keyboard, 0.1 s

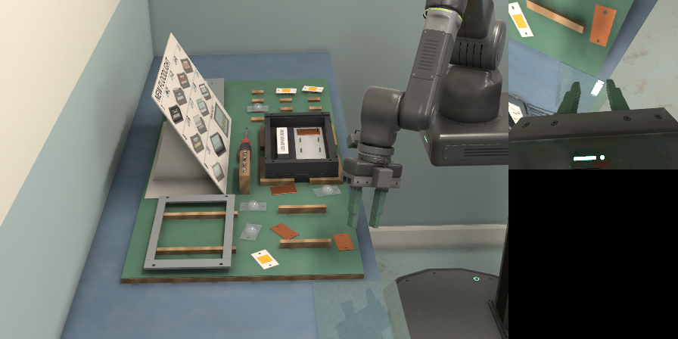R 190 829 1271, -17 93 -32, 87 29 39, 42. Base. Camera 932, -1 49 87, 100 3 0

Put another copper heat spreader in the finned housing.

> a6 f8 w13 i4 e4 l3
